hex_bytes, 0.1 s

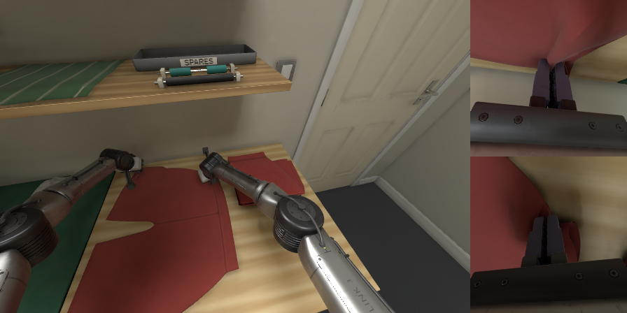R -119 584 447, -21 91 37, 87 0 50, 3. L -474 584 500, -8 88 46, -98 0 -18, 4. Base. Head 0 45. Camera 607, 0 71 71, 100 0 0

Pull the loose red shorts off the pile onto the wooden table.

80B7FF7E9800800800F377F48017E9800800800F14800800800800800
